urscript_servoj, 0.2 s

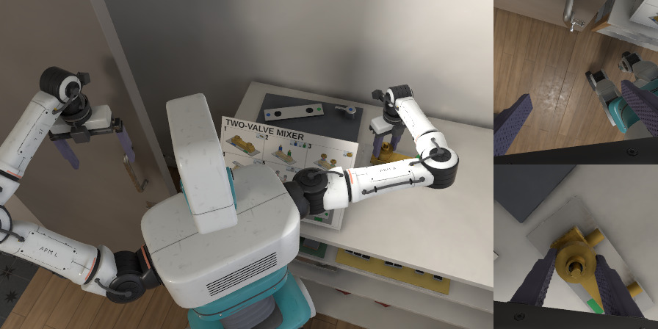R joints 80 111 -92 95 -87 79 167, 236 -639 66, 0 0 -100, -6 -100 0, 53. L joints 157 38 -113 96 -37 107 -145, 330 190 444, 0 0 -100, -34 -94 0, 128. Torso joints 393. Base. Camera -458 91 1337, 55 -19 -81, -43 -90 -8
servoj([1.4029, 1.9384, -1.6057, 1.6611, -1.5271, 1.3712, 2.9223]) # right
rq_move(149) # right
servoj([2.7362, 0.6586, -1.9692, 1.6720, -0.6543, 1.8600, -2.5222]) # left
rq_move(0) # left
set_torso([0.393])
set_base([0.000, 0.000, 0.0000])

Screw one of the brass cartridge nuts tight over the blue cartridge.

servoj([1.4016, 1.9384, -1.6049, 1.6609, -1.5264, 1.3708, 2.9390]) # right
rq_move(168) # right
set_base([0.000, 0.000, 0.0001])
